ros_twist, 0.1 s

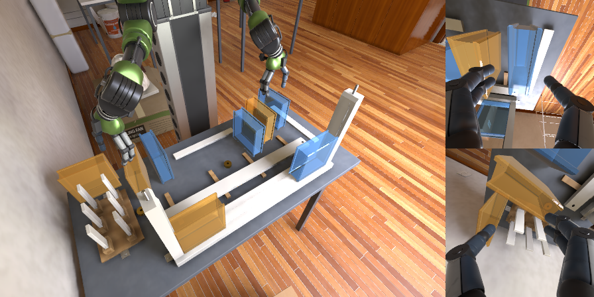R 265 -430 196, 5 -24 -97, 86 50 -8, 82, tips 0 -50 145, 12 49 147, -12 49 147. L 251 226 174, 14 -2 -99, -6 100 -3, 82, tips 0 50 145, 12 -49 146, -12 -49 147. Base. Camera 834 -374 706, -58 34 -74, 53 85 -3

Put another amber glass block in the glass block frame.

right_twist: {linear: {x: -0.091, y: -0.159, z: -0.011}, angular: {x: -0.17, y: -0.19, z: -0.71}}
right_gripper: {position: 0.082}
right_thumb: {thumb_x: 0.000, thumb_y: 0.000, thumb_z: 0.000}
right_index: {index_x: 0.000, index_y: 0.000, index_z: 0.000}
right_middle: {middle_x: 0.000, middle_y: 0.000, middle_z: 0.000}
left_twist: {linear: {x: 0.000, y: 0.000, z: 0.000}, angular: {x: 0.00, y: 0.00, z: 0.00}}
left_gripper: {position: 0.082}
left_thumb: {thumb_x: 0.000, thumb_y: 0.000, thumb_z: 0.000}
left_index: {index_x: 0.000, index_y: 0.000, index_z: 0.000}
left_middle: {middle_x: 0.000, middle_y: 0.000, middle_z: 0.000}
cmd_vel: {linear: {x: 0.000, y: 0.000}, angular: {z: 0.00}}
